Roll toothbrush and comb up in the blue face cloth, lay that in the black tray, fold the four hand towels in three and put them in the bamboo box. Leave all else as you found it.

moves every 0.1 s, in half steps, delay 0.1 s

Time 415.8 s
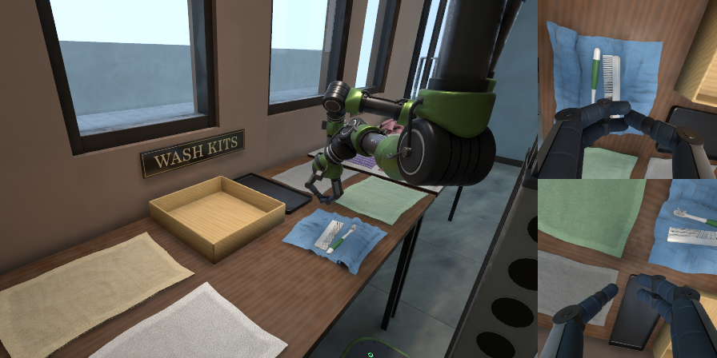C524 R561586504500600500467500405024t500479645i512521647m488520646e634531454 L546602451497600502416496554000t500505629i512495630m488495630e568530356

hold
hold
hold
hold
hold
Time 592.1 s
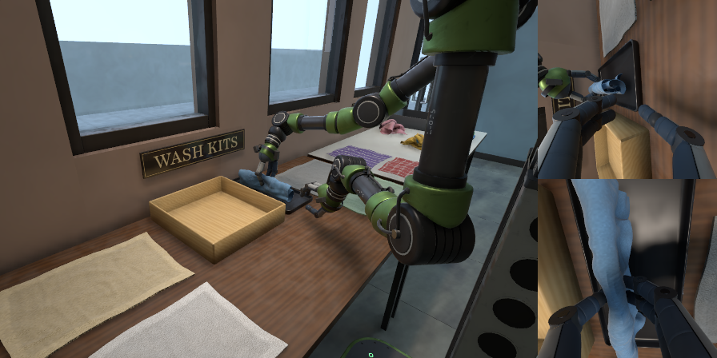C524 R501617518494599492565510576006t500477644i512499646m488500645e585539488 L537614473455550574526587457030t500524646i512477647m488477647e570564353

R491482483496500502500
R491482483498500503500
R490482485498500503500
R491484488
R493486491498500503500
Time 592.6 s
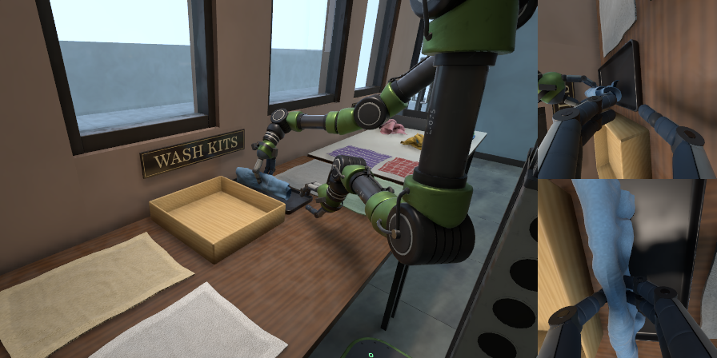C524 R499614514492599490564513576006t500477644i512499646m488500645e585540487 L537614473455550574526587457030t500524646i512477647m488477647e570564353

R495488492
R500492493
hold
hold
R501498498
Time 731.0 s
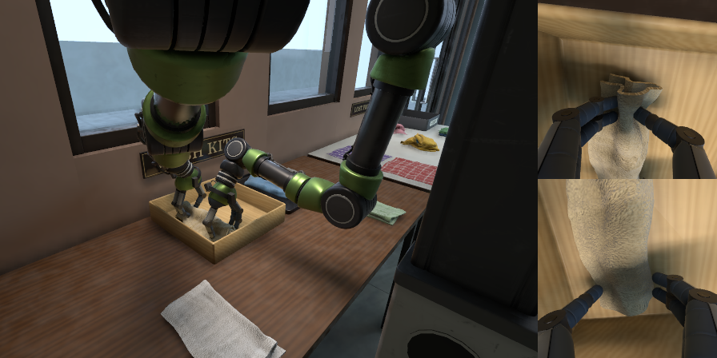C524 R471624441499600500565500576067t500458645i512541647m488541647e550576401 L440625467500600500565500576015t500515640i512483643m488482643e459530382

Lt500504503i500501501m500500501
Lt500503502i500500501m500500501
Lt500503502e490460520
Lt500503502i500499501m500499501
hold
Lt500502501i500499501m500499501
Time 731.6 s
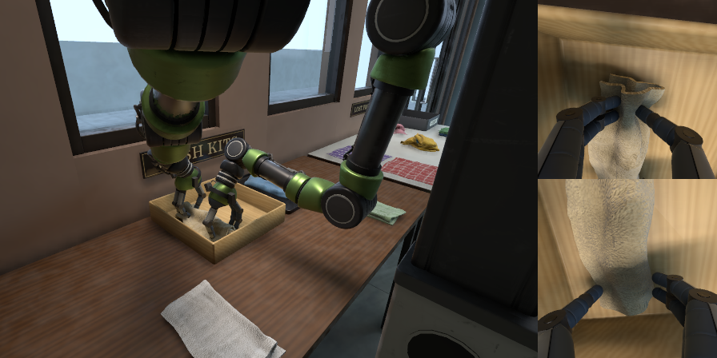C524 R471624441499600500565500576067t500458645i512541647m488541647e550576401 L439624467500600500565500576020t500519644i512483645m488482645e458526384

hold
hold
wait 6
L502500492
L502502492
hold
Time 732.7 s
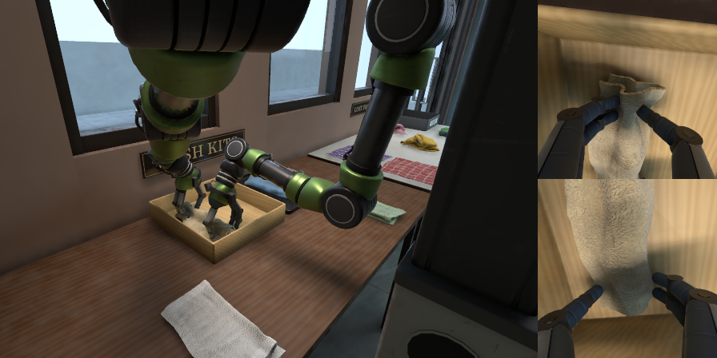C524 R471624441499600500565500576067t500458645i512541647m488541647e550576401 L439624467500600500565500576022t500521645i512483646m488481646e458524385

Lt500501501
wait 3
Lt500501500
Lt500507500i500492501m500493501
Lt500517500i500482501m500483501
Lt500522501i500476501m500477501
Lt500520500i500477500m500478500
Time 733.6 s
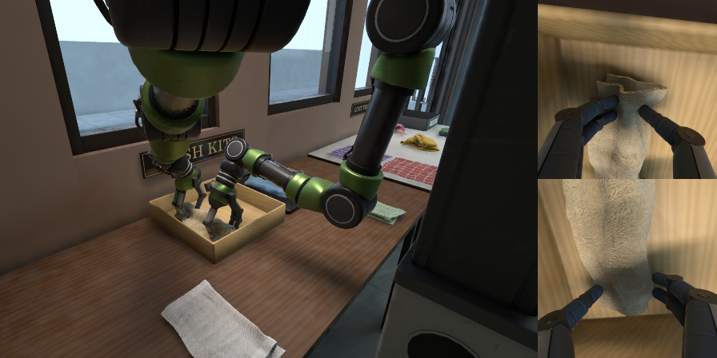C524 R471624441499600500565500576067t500458645i512541647m488541647e550576401 L439625467500600500565500576032t500526645i512478646m488477646e458525385

Lt500515499i500481499m500482499
Lt500510499i500486499m500487499
Lt500507499i500490499m500490499
Lt500505500
Lt500495500i500504500m500504500
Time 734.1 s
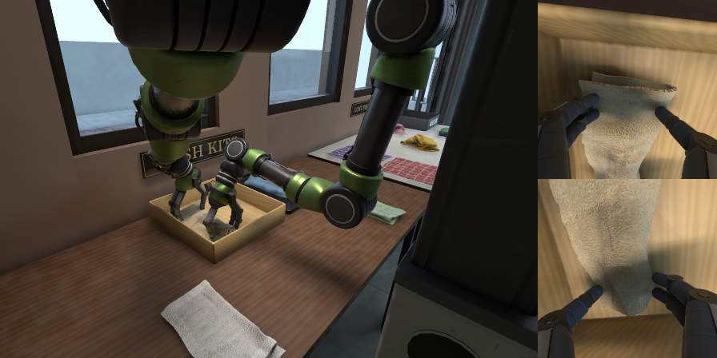C524 R471624441499600500565500576067t500458645i512541647m488541647e550576401 L440625467500600500565500576079t500548645i512452646m488453646e458525385

L502500492t500483499i500514500m500514500
Lt500472496i500523499m500523499
Lt500469494i500525497m500525497
L503500495t500480496i500519498m500519498
Lt500492499
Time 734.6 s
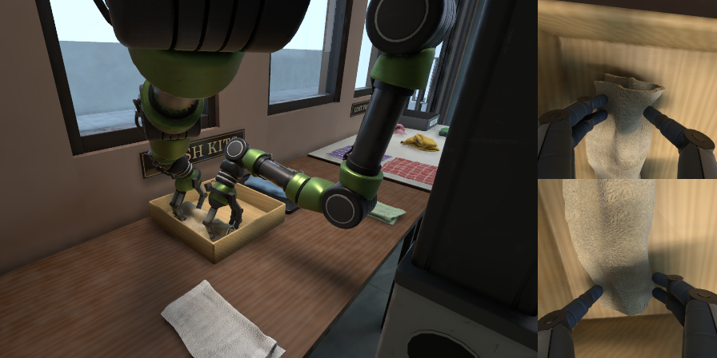C524 R471624441499600500565500576067t500458645i512541647m488541647e550576401 L440625467500600500565500576037t500525642i512470645m488470645e458525385

Lt500500502i500505500m500505500
Lt500502503i500502501m500502501
Lt500503502i500501501m500501501
Lt500503502i500500501m500500501
Li500500501m500500501
Lt500503502i500499501m500499501e508540479
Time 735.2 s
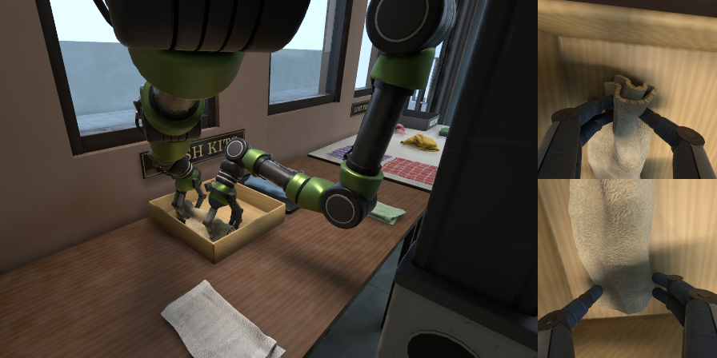C524 R471624441499600500565500576067t500458645i512541647m488541647e550576401 L440625467500600500565500576025t500521644i512478645m488478645e458525384

hold
L501498494e500498500
L500494496e497490505
L500494496e500506496
L501494494e505534484
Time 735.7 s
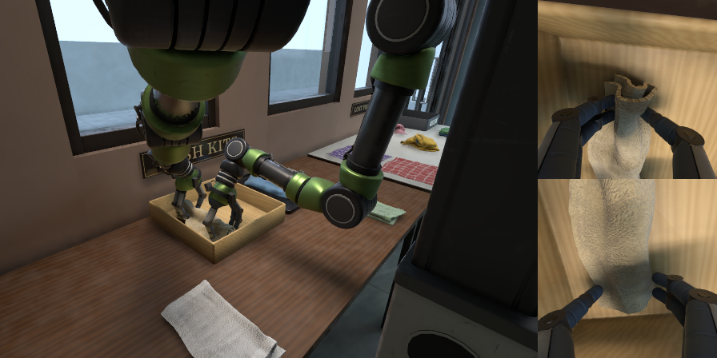C524 R471624441499600500565500576067t500458645i512541647m488541647e550576401 L440625467500600500565500576028t500523645i512478646m488478646e458527383

L501492494e505528487
L501494494e502514492
Le500502500
hold
hold
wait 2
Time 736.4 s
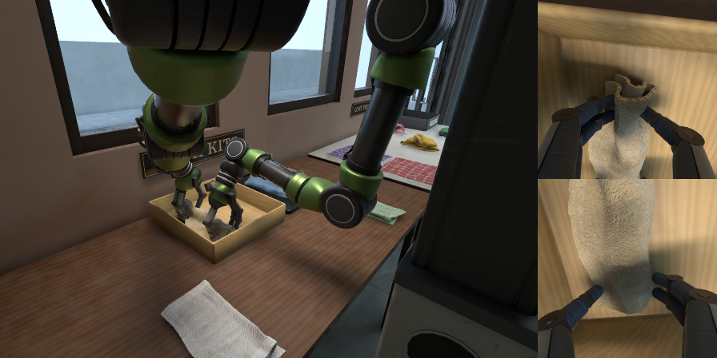C524 R471624441499600500565500576067t500458645i512541647m488541647e550576401 L440624467500600500565500576029t500523645i512477646m488478646e459532381

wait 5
Lt500502500i500498500m500498500
Lt500510501i500490501m500490501
Lt500519501i500481501m500481501
Lt500521500i500479500m500479500
hold
Lt500508499m500491499
hold
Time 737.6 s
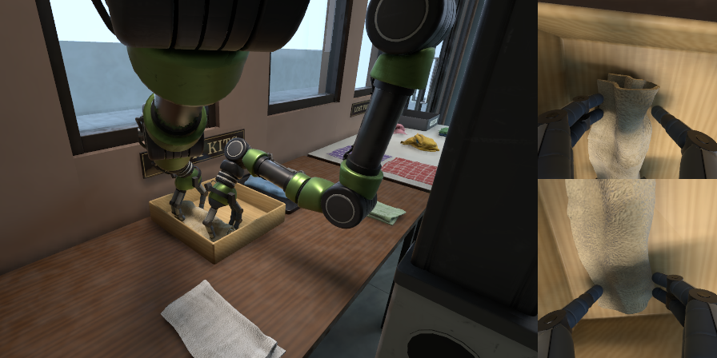C524 R471624441499600500565500576067t500458645i512541647m488541647e550576401 L440624467500600500565500576069t500544646i512458647m488458647e459532381

hold
hold
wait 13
R501492498 L503490495
R501486498 L503482495
R501478498501502498500 L506474494
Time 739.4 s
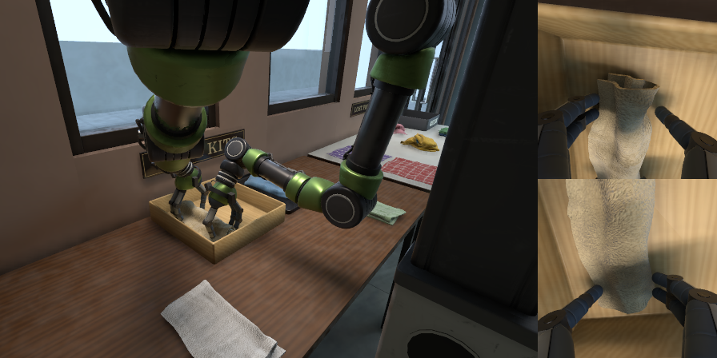C524 R471623441499600500565500576067t500458645i512541647m488541647e550575401 L440624467500600500565500576075t500547645i512455646m488454646e460533380

R500474500 L508470495
R501472503 L511468497500502500500
R501470505 L513468501
R503474511 L515472506
R503478514498500499500 L517476510
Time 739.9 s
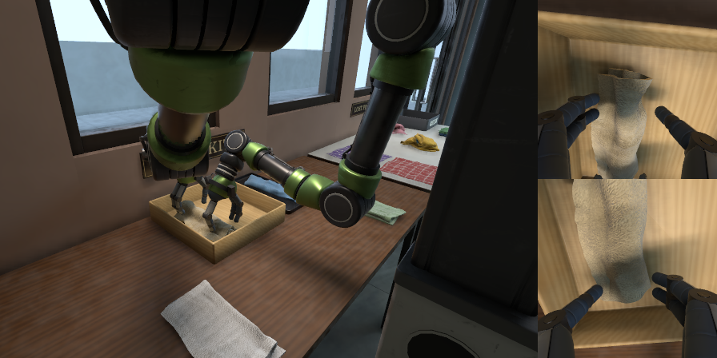C524 R471618442500600501565500576067t500458645i512541647m488541647e550575401 L442618467500600500565500576075t500547645i512455646m488454646e462540376

R505484515 L518482513
R505488515 L516486512
hold
L504494500
L502496497
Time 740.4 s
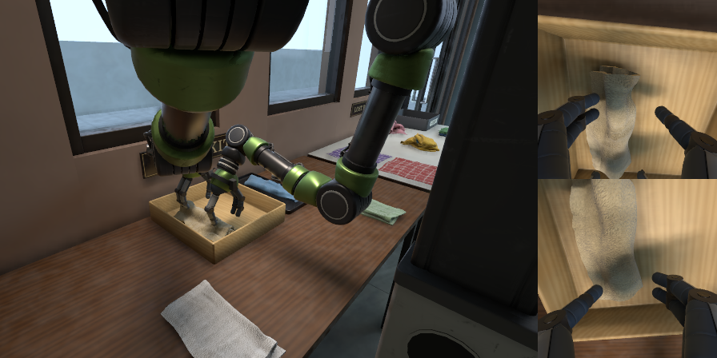C524 R472615445501600500565500576067t500458645i512541647m488541647e548575403 L445615470500600500566500576075t500547645i512455646m488454646e464539378

hold
hold
L500500496
R501508498e496510502 L500508496e497510501
R501524498e497526501 L500524496e497526501
R501538498e497540501 L500536496e499538502
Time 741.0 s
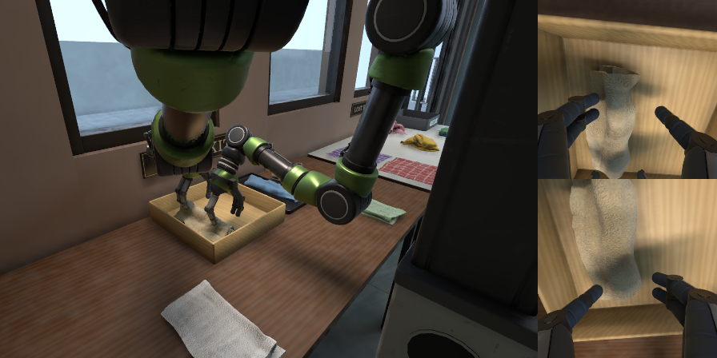C524 R472615445501600500565500576067t500458645i512541647m488541647e548575403 L445615470500600500566500576075t500547645i512455646m488454646e464539378

R499538497e497540501 L501536498e499538502
R499524497e496528502 L501524498e499524502
Le499508502
hold
hold
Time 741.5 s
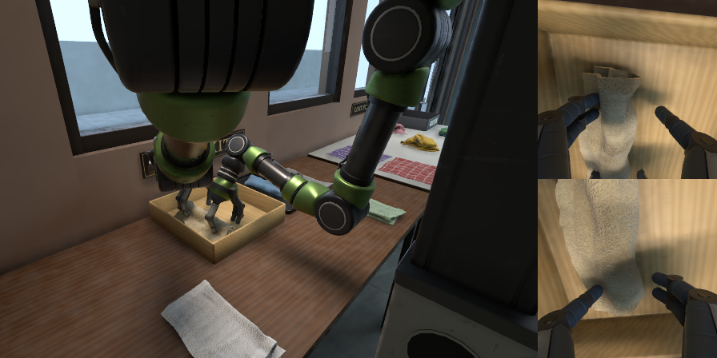C524 R472622445501600500565500576067t500458645i512541647m488541647e548582403 L445622470500600500565500576075t500547645i512455646m488454646e464546377

R503504499 L502502497
R503508502 L503506499
R503508502 L502508501
R502508501 L503506499
L503502499
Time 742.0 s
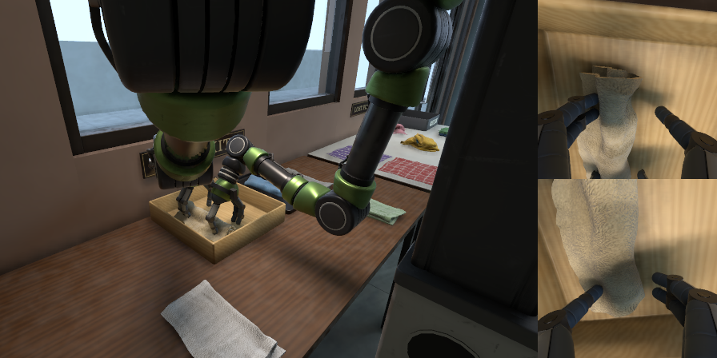C524 R472623445501600500565500576067t500458645i512541647m488541647e548582403 L445623470500600500565500576075t500547645i512455646m488454646e463545378

hold
hold
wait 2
R501500498 L500500496
L500502496
L500502496
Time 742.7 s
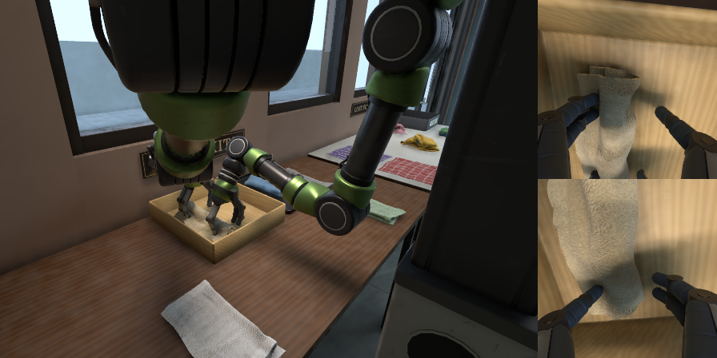C524 R472624446501600500565500576067t500458645i512541647m488541647e548582403 L445624470500600500566500576075t500547645i512455646m488454646e463544379

R501500498 L500502496
R501502498 L500502496
L502502497
L502502497
R499500497
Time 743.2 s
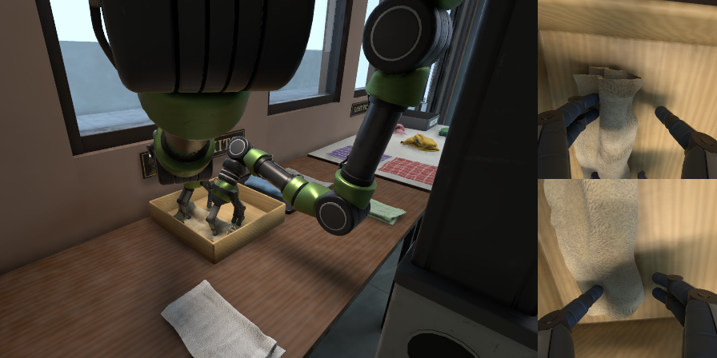C524 R472624446501600500565500576067t500458645i512541647m488541647e548582403 L445625470500600500565500576075t500547645i512455646m488454646e463544379

L500500496
L500500496i500499501m500500501
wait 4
L499500495i500499500
R497500493 L498500492
R496500491 L496500488
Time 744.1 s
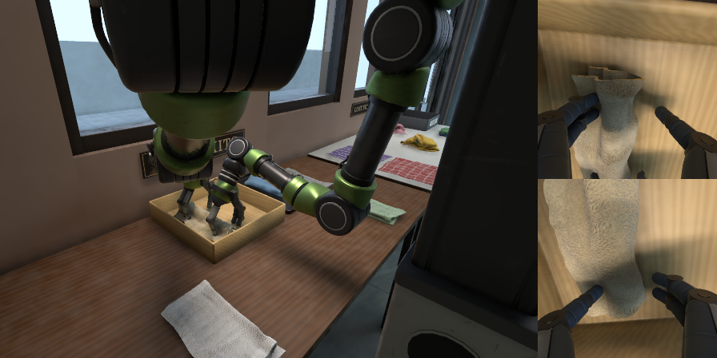C524 R472624446501600500565500576066t500458645i512541647m488541647e548582403 L445625470500600499566501576075t500547645i512454647m488454647e463543380

R494500490 L494500487m500499500
R494500490 L492500486
R493500489 L492500486m500499499
R493500489 L492502486i500498499
R494500490 L494500487
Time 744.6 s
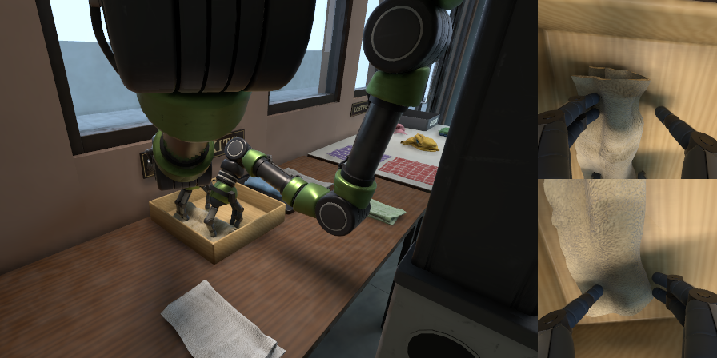C524 R471625444501600500565500576066t500458645i512541647m488541647e548582403 L444625469499600500566501576075t500547645i512454647m488455647e463546378

R493500491 L494500487
R493500491 L494500487i500498500
R494500490 L494502487
R494500490 L494500487
R494500490t500499501 L494500487m500498501
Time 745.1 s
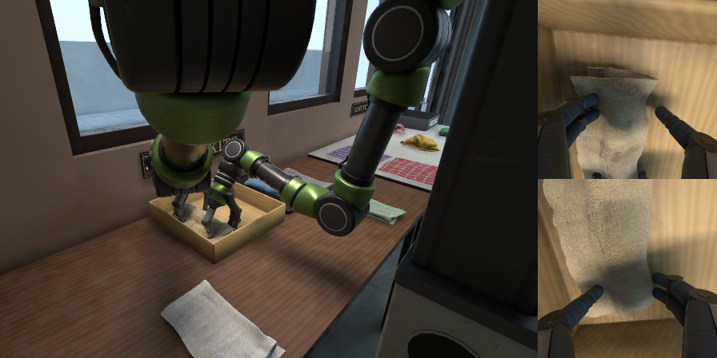C524 R469625442501600500565500576066t500458645i512541647m488541647e548582403 L442625467500600500565501576076t500547645i512454646m488454646e463548376

R494500490 L494500487
R494500490 L493502489i500499501
R497500493t500499500
hold
Lm500499500
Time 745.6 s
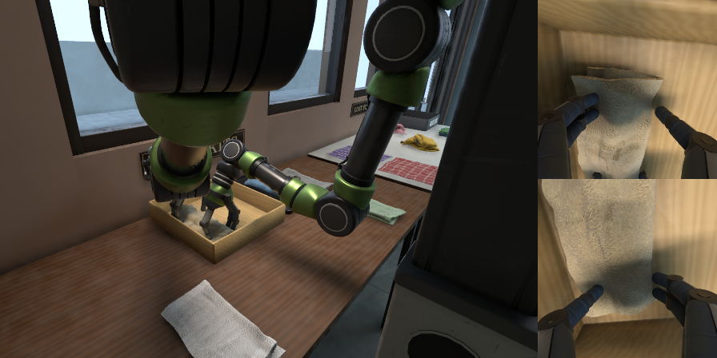C524 R468625441500600500565500576066t500458646i512541647m488541647e548582403 L441625465499600499566501576076t500547645i512454647m488454647e462550374

L500500496i500499500
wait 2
Rt500498499 Li500499500
R501498498 L500498496
R501492498 L500494496
R501484498t500499500 L499486497
R503474499 L501476498
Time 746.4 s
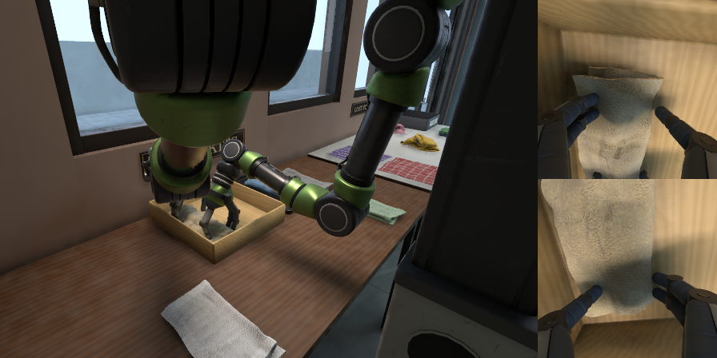C524 R468625441501600500565500576067t500457645i512541647m488541647e548582403 L441625465499600499566501576076t500547645i512454647m488454647e463550374

R504468500502500501500t500501500 L501466498503498499500
R504462500 L503460499i500501500m500501500
R505460499 L503458499
R505460499 L503460499
R503466499 L503466499
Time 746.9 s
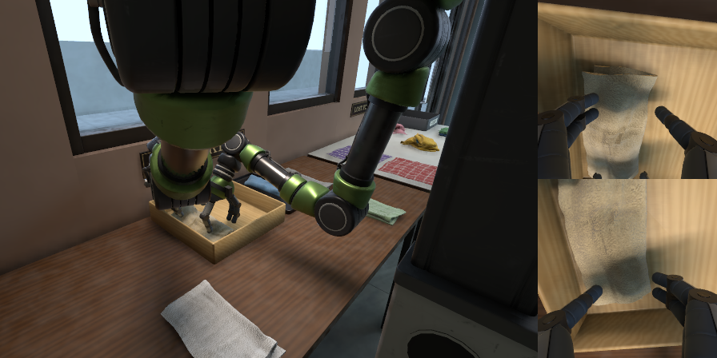C524 R469618441500600500565500576067t500457645i512541647m488541647e547582403 L441618465500600501565500576076t500547645i512454647m488454647e463552372

R503474499 L501472498
R501482498 L501480498
L501488498501500498500
R501494498
hold
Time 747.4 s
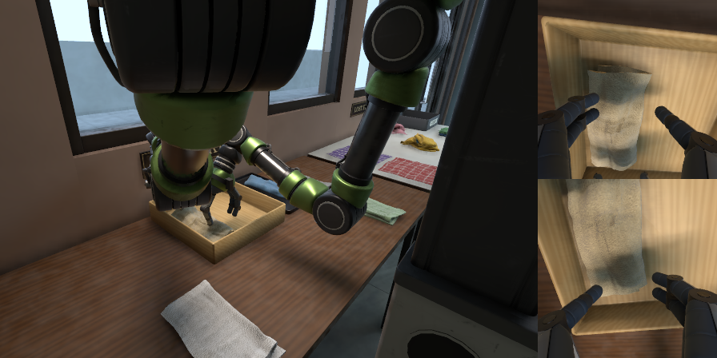C524 R469613441500600500565500576067t500457645i512541647m488541647e546582404 L441613465500600501565499576076t500547645i512454647m488454647e463553372

R501498498
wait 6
R500502496t500508501i500492500m500492500 L499500497t500492500i500507500m500507500
R500504496t500512501i500488500m500488500 L499504497t500488500i500512500m500512500
R500508496t500512500i500488500m500488500 L498508496t500488500i500512500m500512500
R500512496i500493500 L499510495t500488500i500512500m500512500
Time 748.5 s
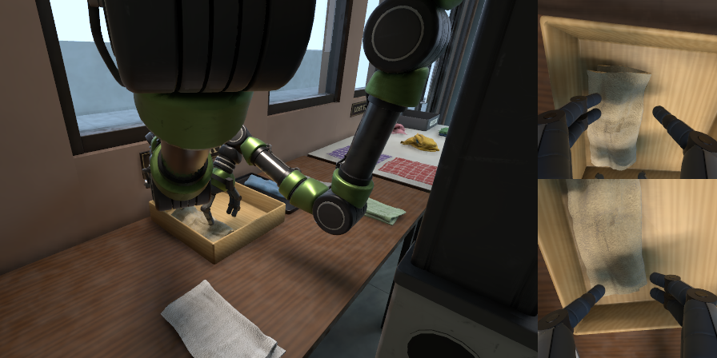C524 R470613441500600500565500576056t500463646i512536647m488536647e547582404 L441613465501600501565499576065t500541645i512459647m488459647e463553372

R499514495500498500500t500508498i500494499m500494499 L497512493499500502500t500489500i500512500m500512500
R500516493t500503500i500497500m500497500 L497516493t500492499i500506499m500506499
R500518493t500507499i500494499m500494499 L497516493t500498500i500503500m500503500
R500518493t500517495i500486497m500486497 L497516493t500495499i500505499m500504499
R499518495t500503500i500497500m500497500 L497516493500500500500t500485496i500512497m500512497
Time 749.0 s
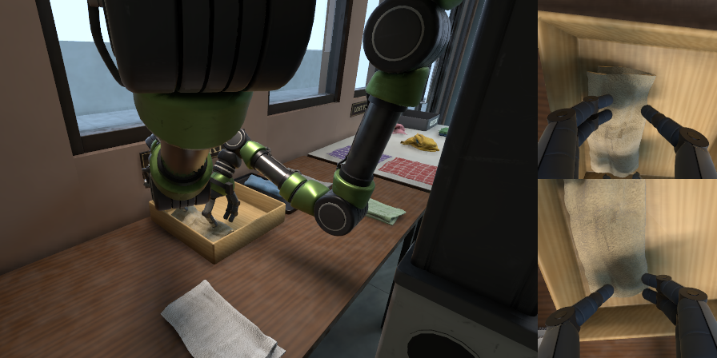C524 R469616440500600500565500576036t500473645i512527646m488527646e547582403 L440617465500600500565500576038t500527645i512473646m488472646e463553372

R499516495t500496502i500502501m500502501 L498518492t500497500i500503500m500503500
R500518496 L499518495t500503501i500499501m500499501
R499518497 L500516496i500495502
R501516498t500498500 L502516497
R501514498 L501514498
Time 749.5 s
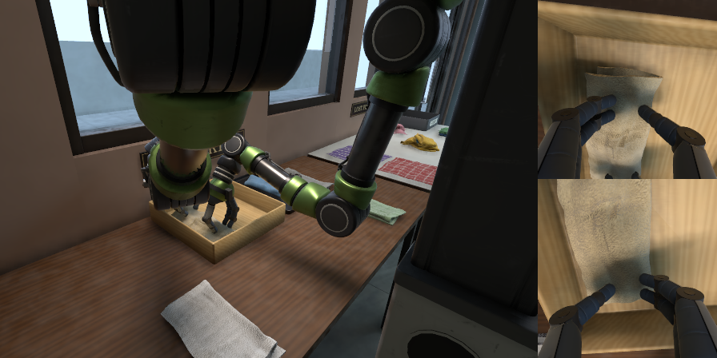C524 R469621440500600500565500576033t500475646i512525647m488525647e548582402 L440621464500600500565500576031t500524645i512476646m488476646e463552372

R501512498 L501510498
R501510498 L501508498
hold
hold
hold
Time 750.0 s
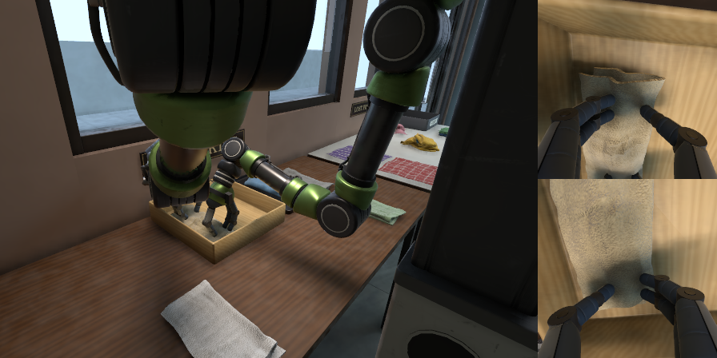C524 R469623440500600500565500576034t500474645i512525647m488525647e549582402 L440623464500600500565500576033t500526645i512475647m488475647e462552372

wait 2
R501500498 L500502496
R501502498 Li500499500
L500504496
R499502497 Lm500499500
L501502498
